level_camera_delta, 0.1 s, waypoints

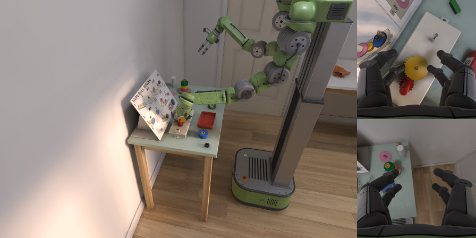R 170 602 1681, -54 82 19, 34 0 94, 70, tips 18 -43 147, 18 43 147, -18 43 147, -18 -43 147. L -8 857 1164, -14 85 51, 96 0 27, 81, tips 18 49 147, 18 -48 147, -18 -32 146, -18 32 146. Base. Camera 902, -2 60 80, 100 3 0

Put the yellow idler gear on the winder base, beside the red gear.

R500500501500500500501t500500500i500501500m500501500r500500500 L502482506501500500541t500521500i500477500m500473505r500527505 B500500500
